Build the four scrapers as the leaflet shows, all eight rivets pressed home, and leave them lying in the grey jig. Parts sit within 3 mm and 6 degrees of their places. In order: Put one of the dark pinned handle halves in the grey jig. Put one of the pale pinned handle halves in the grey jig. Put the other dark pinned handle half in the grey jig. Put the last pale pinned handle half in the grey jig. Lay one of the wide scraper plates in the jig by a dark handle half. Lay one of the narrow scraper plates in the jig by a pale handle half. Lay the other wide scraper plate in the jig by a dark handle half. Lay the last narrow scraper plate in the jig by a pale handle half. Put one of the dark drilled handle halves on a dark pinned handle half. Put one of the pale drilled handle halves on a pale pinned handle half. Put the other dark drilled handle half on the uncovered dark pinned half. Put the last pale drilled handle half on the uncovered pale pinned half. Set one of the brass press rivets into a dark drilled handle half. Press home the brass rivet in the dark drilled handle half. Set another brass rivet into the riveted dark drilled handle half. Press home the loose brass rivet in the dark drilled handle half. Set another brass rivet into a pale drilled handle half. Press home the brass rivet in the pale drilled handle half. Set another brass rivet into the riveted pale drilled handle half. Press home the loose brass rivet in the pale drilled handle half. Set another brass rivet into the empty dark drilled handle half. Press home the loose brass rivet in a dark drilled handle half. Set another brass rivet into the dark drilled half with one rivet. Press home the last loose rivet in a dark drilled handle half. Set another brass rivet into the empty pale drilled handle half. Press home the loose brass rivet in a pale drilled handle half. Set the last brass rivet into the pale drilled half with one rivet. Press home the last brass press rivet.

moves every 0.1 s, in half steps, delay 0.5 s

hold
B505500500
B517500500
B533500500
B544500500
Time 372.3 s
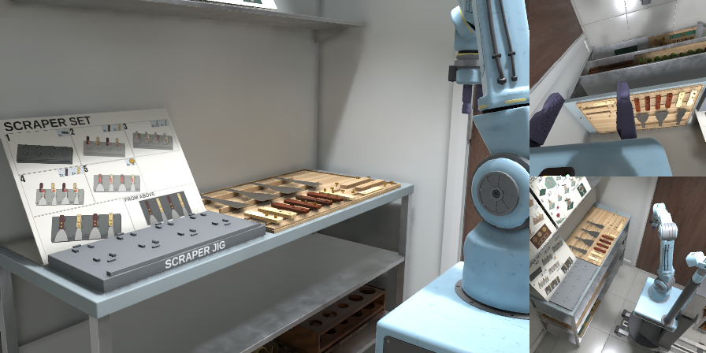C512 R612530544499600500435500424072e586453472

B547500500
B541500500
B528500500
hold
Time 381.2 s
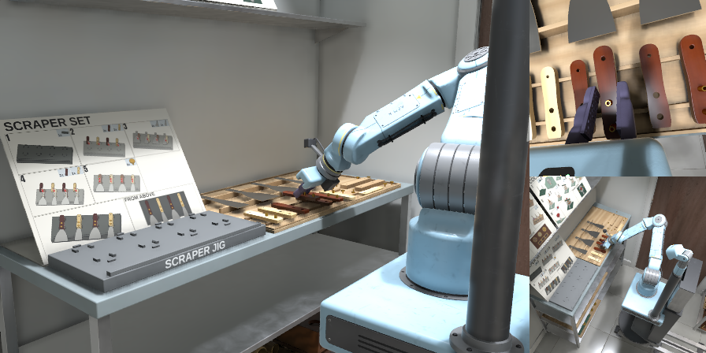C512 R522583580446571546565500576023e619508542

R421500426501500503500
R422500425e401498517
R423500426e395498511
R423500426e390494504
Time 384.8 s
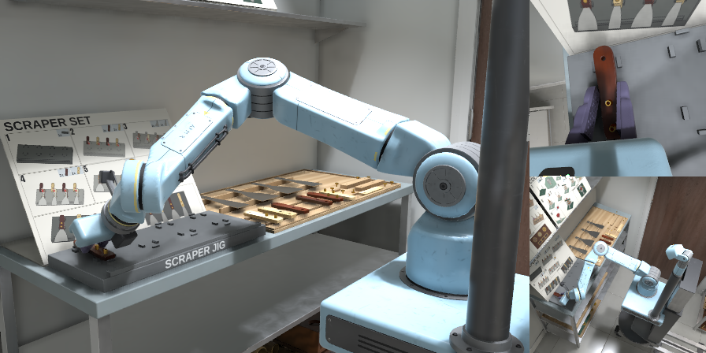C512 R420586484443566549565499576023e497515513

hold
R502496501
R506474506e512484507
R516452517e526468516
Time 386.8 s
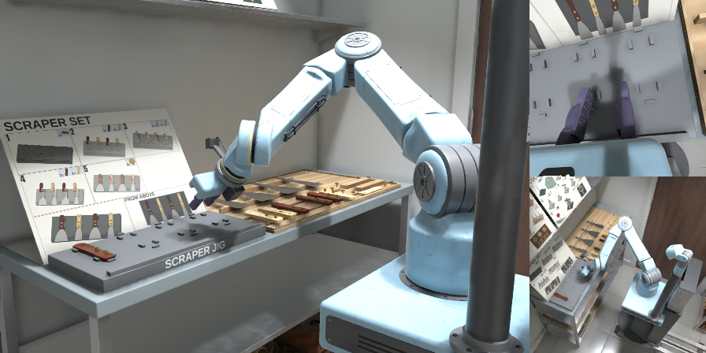C512 R469577526446571546564499577032e550501544

R558528551e579536508
R543532538e556536508
R523522521e527522505
R508508507e508508502
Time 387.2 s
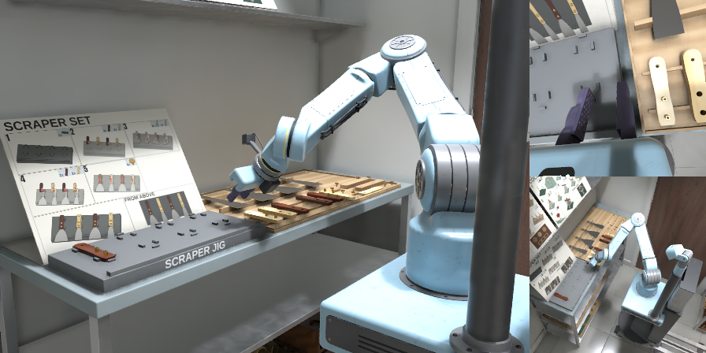C512 R487577542446571546564500577032e576502549

hold
hold
R498516499
R497532501
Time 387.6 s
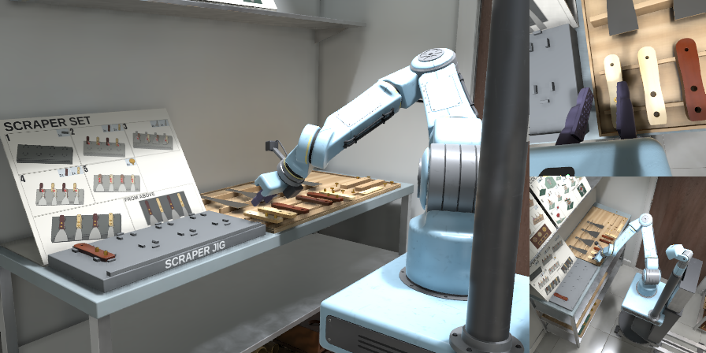C512 R499583552446571545564500577032e595509551

R498536503
R499526502
R499516497
hold
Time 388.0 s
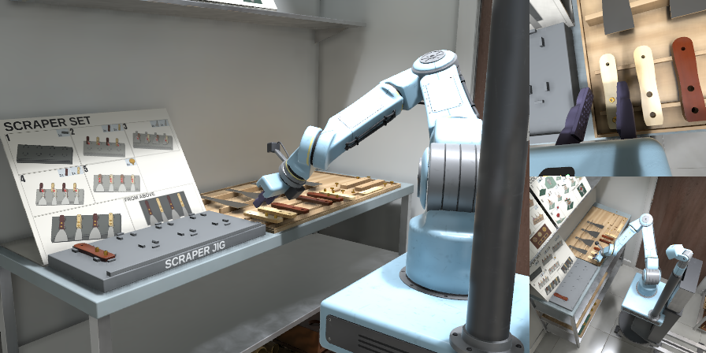C512 R499584553446571545564500577032e596510551

hold
R500500500500500500468
hold
hold
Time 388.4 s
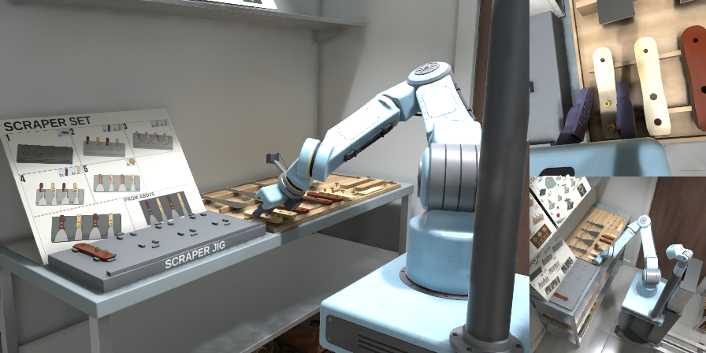C512 R499590553446571545564500577032e594516554

hold
hold
hold
R500496500e503500499
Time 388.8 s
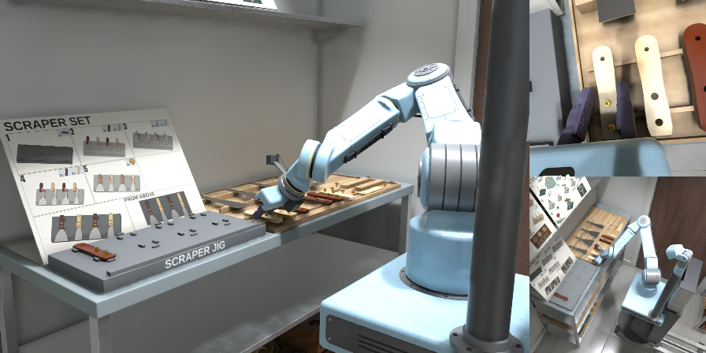C512 R499590553446571545564500577026e594517554

R495474497e498478492
R487452490e489452484
R468440476e466436479
R449440460e439434477
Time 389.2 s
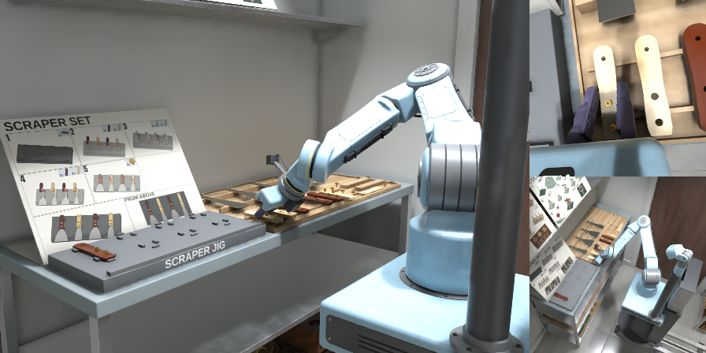C512 R499590553446571545564500577023e594517554

R432462447e412456487
R422486439502500501500e394480494
R418498439503500502500e386496494
R417500436e385498489
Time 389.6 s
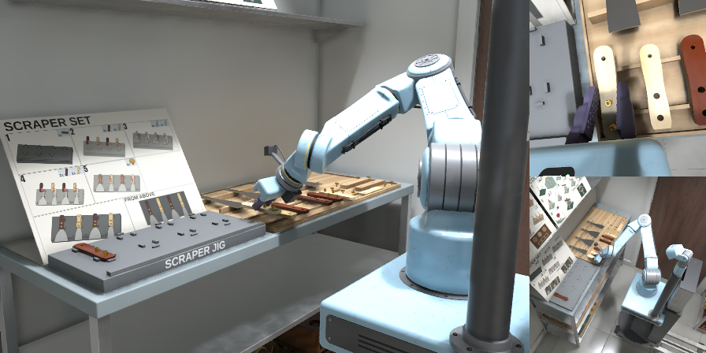C512 R497583551446571546564500577023e593512553

R422502436502500501500e389500482
R420500435e392500474
R420500435502500501500e395502469
R421500438e400504465
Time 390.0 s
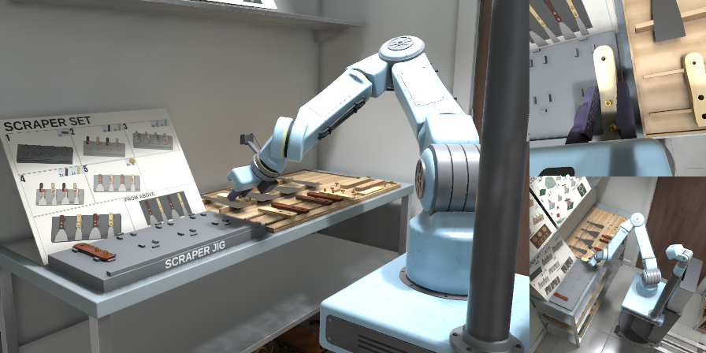C512 R481577539445570546564500577023e576502550

R419502437502500501500e403508460
R423504437503500502500e409512457
R428512442e416520461
R433520448e425528466
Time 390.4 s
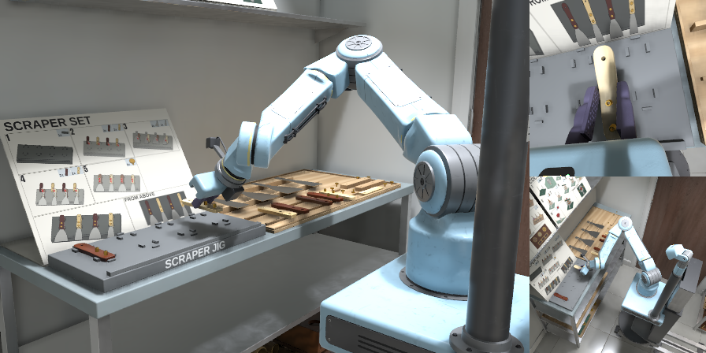C512 R464577525445569547564499577023e551502546

R448528459
R463528468
R482518484
R494506494
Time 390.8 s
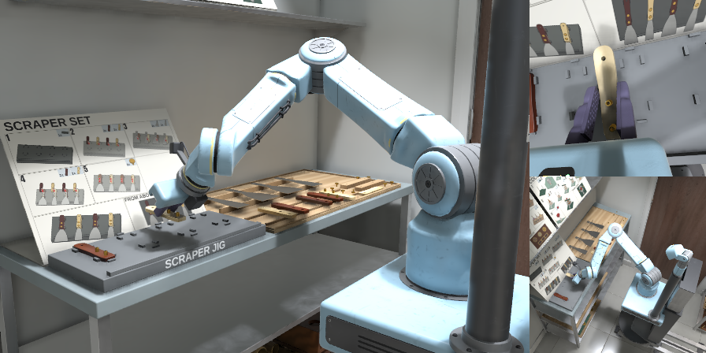C512 R446577512444567549565499576023e529504537

hold
hold
R501506498
R502514497499498502500
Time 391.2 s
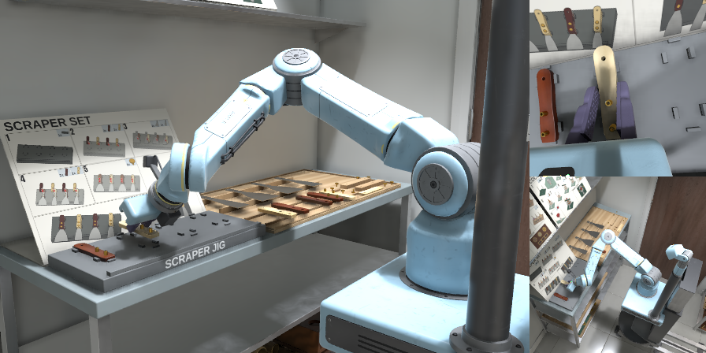C512 R436583503444567549565499576023e515510530

R501516498
R502512501500500500500
R503506499
R502504497498500499500
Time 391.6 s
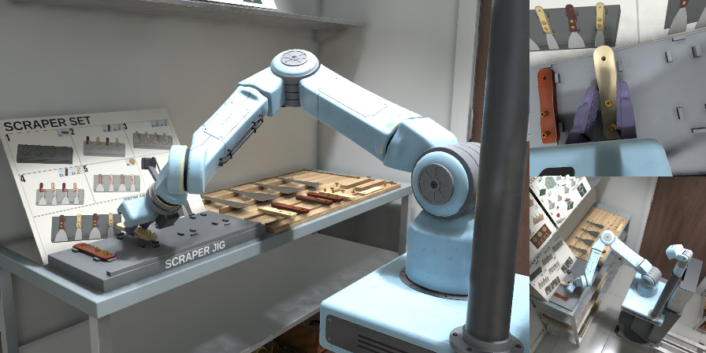C512 R436583503444567548565499576023e514511529

R501504498496500495500e501508505
R500506500494500491510
R500504500496500495508
R500502500498500499500
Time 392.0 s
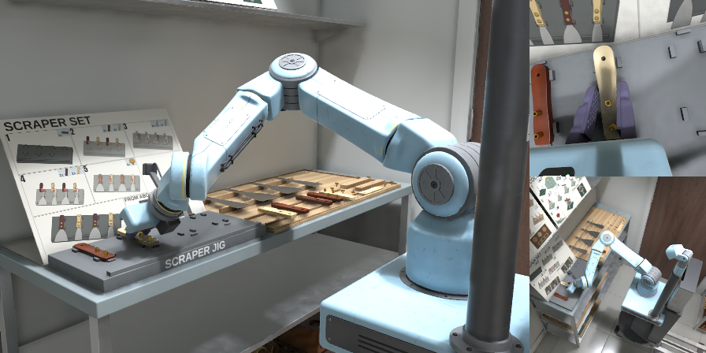C512 R436586503443567548564499577023e514512530

hold
R500496500
R506476506
R514456515
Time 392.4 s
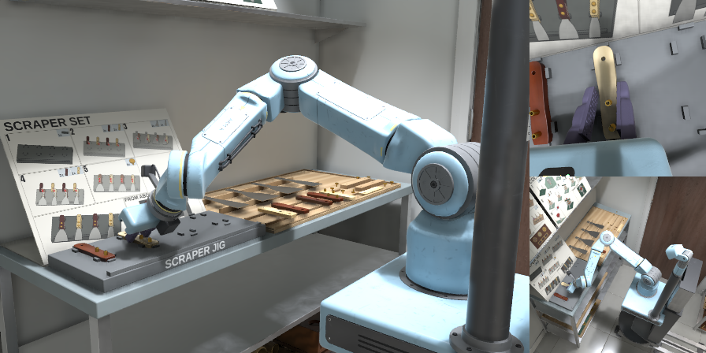C512 R436587503446571546564499577029e514513531

R535452535e553462520
R554460554e574466536
R569476567e588476544
R576492572e595488548
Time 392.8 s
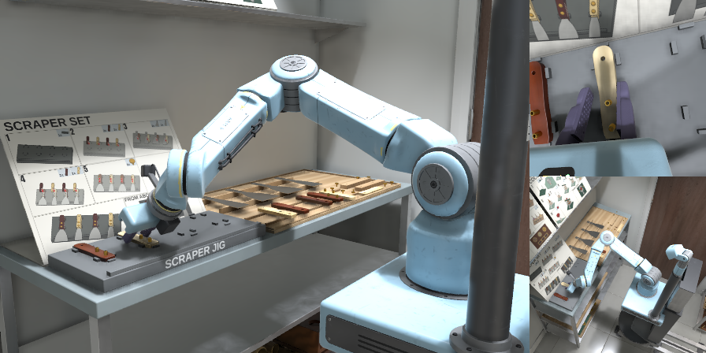C512 R437587503446571545564499577032e514513531

R577500574e596496546
R578500575e601498542
R577500574e604502537
R575500573e605506531
